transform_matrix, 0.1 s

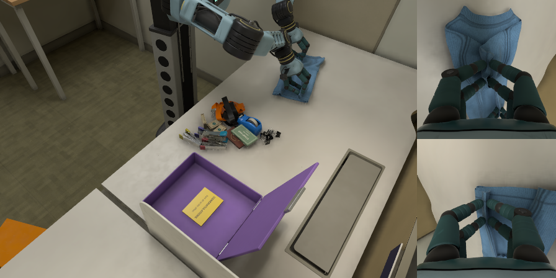R 502 -46 783, 57 0 -82, -82 0 -57, 4, tips 18 -12 129, 19 8 128, -19 10 128, -19 -9 129. L 440 151 790, 53 0 -85, 85 0 53, 4, tips 19 12 129, 19 -8 128, -19 -8 128, -19 9 129. Base. Camera 586 -1025 1563, -29 57 -77, 89 45 0
right matrix: 0.002 -0.819 0.574 0.502 -1.000 -0.001 0.002 -0.046 -0.001 -0.574 -0.819 0.783; gripper: 0.004; thumb: 0.018 -0.012 0.129; index: 0.019 0.008 0.128; middle: -0.019 0.010 0.128; ring: -0.019 -0.009 0.129
left matrix: 0.000 0.849 0.529 0.440 1.000 0.002 -0.002 0.151 -0.002 0.529 -0.849 0.790; gripper: 0.004; thumb: 0.019 0.012 0.129; index: 0.019 -0.008 0.128; middle: -0.019 -0.008 0.128; ring: -0.019 0.009 0.129
base: 0.000 0.000 0.000

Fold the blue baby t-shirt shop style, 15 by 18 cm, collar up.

right matrix: 0.002 -0.824 0.566 0.501 -1.000 -0.004 -0.002 -0.047 0.004 -0.566 -0.824 0.785; gripper: 0.031; thumb: 0.018 -0.023 0.131; index: 0.019 0.023 0.132; middle: -0.019 0.023 0.131; ring: -0.019 -0.024 0.131
left matrix: -0.001 0.855 0.519 0.440 1.000 0.002 -0.002 0.151 -0.003 0.519 -0.855 0.792; gripper: 0.032; thumb: 0.019 0.023 0.131; index: 0.019 -0.024 0.131; middle: -0.019 -0.024 0.131; ring: -0.019 0.023 0.131
